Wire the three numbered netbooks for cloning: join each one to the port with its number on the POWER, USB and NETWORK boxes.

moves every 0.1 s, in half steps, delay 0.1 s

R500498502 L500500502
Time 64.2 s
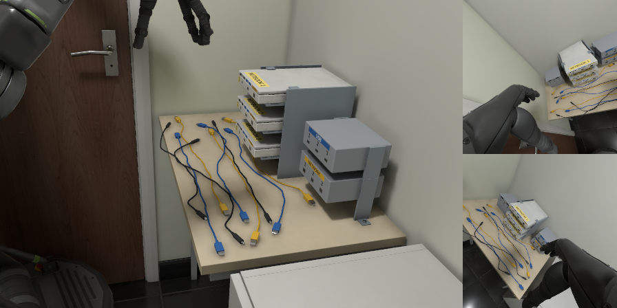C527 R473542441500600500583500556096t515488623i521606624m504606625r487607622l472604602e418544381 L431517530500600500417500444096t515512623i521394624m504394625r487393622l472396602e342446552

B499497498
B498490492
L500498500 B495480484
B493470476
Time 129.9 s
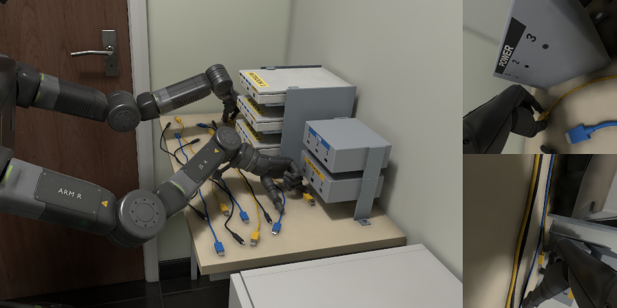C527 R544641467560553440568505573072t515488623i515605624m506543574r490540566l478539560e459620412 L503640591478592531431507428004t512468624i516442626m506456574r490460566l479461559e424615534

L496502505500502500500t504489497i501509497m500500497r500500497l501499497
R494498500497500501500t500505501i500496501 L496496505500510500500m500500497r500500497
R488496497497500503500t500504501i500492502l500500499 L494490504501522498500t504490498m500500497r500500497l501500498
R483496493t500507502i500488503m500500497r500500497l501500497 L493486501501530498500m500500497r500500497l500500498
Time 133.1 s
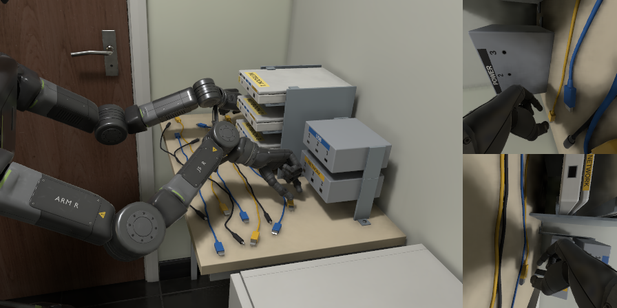C527 R543635466563562452564494576012t515527624i515565625m506544574r490540566l478539560e459622405 L503635594484561577404507475013t514473625i515433625m506457574r490460566l478461560e413627538

hold
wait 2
R498500495500506500500 L496498498
R497502490501512498500 L498500499
R499504487501522498500 L497504501500498500500
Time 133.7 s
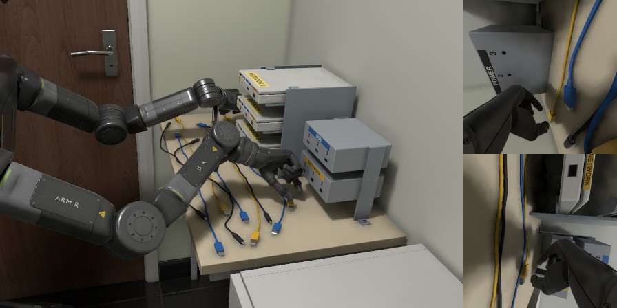C527 R543635465561562450567493574012t515528625i515566626m506544574r490540566l478539560e459622405 L503636594484562577404507475013t514473625i515433625m506457574r490460566l478461560e413627538

R500506485500532500500 L497504501
R500506485500538500500 L498504499
R500508485500540500500 L497506501
R500512485500538500500 L497506501
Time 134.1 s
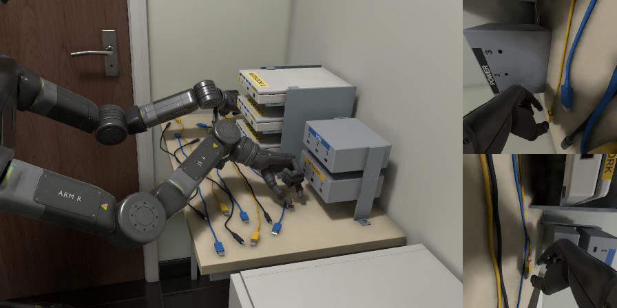C527 R543637462547562437583493556012t515528625i515566626m506544574r490540566l478539560e458620413 L502637594483562577404507474013t514473625i515433625m506457574r490460566l478461560e413628538

R499514487500534500500e501470546 L498504499501498498500
R498516488500524500500e504474528 L498504499
R499512491e504482510 L497504497
R503510499e503488508 L497506497
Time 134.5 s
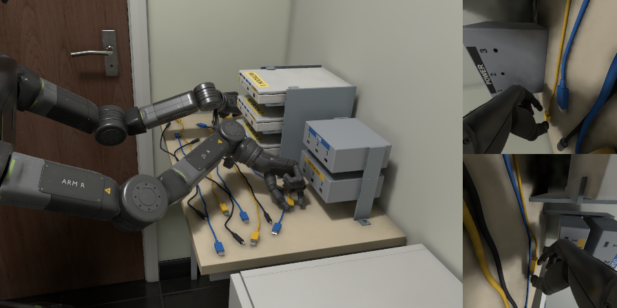C527 R542641460536562430591493541012t515528625i515566626m506544574r490540566l478539560e458616419 L502639595483562577404507473013t514473625i515433625m506457574r490460566l478461560e412628537

R507502503500500500500e504484510 L499504497
R508500507e505480515 L498506499
R505498509t501500500e502480516 L498506499
R499498513e500484515 L498506499
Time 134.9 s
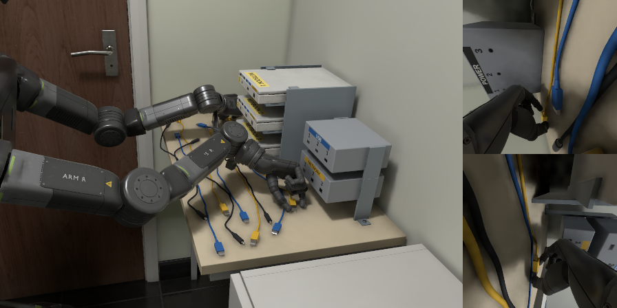C527 R544641462536561430591494540013t514527625i515566626m506544574r490540566l478539560e459613421 L502641595483562577404507473013t514472625i515433625m506457574r490460566l478461560e412629537

R491498516t502500500e498488514 L499506497t501500500
R487500521e498488516 L499508497
R487500521t503500500e497486518 L498508499t504500500
R492506514e497490514 Lt505500500
